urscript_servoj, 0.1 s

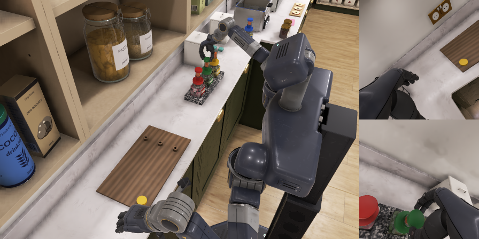R joints 72 85 -61 61 70 -81 2, 520 -572 204, -9 5 -100, 94 -32 -10, 35, tips 15 21 124, 24 71 125, 6 71 125, -10 42 56, -22 41 51. L joints 103 71 -39 110 88 -107 -3, 299 457 259, 0 0 -100, -100 0 0, 96, tips 15 12 123, 21 -106 124, 4 -106 125, -13 -107 122, -28 -104 102. Torso joints 627. Base. Camera 37 760 1047, 32 -66 -68, -90 -44 0
servoj([1.2624, 1.4853, -1.0667, 1.0608, 1.2282, -1.4076, 0.0385]) # right
rq_move(162) # right
set_thumb([0.015, 0.021, 0.124]) # right
set_index([0.024, 0.071, 0.125]) # right
set_middle([0.006, 0.071, 0.125]) # right
set_ring([-0.010, 0.042, 0.056]) # right
set_little([-0.022, 0.041, 0.051]) # right
servoj([1.7959, 1.2397, -0.6774, 1.9248, 1.5335, -1.8613, -0.0452]) # left
rq_move(0) # left
set_thumb([0.015, 0.012, 0.123]) # left
set_index([0.021, -0.106, 0.124]) # left
set_middle([0.004, -0.106, 0.125]) # left
set_ring([-0.013, -0.107, 0.122]) # left
set_little([-0.028, -0.104, 0.102]) # left
set_torso([0.627])
set_base([0.000, 0.000, 0.0000])

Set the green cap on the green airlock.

servoj([1.3277, 1.4457, -1.0769, 1.1648, 1.2187, -1.3245, 0.0673]) # right
rq_move(201) # right
set_thumb([0.016, 0.032, 0.122]) # right
set_index([0.023, 0.066, 0.124]) # right
set_middle([0.006, 0.066, 0.124]) # right
set_little([-0.021, 0.041, 0.052]) # right
servoj([1.7937, 1.2431, -0.6768, 1.9221, 1.5340, -1.8614, -0.0437]) # left
set_torso([0.626])
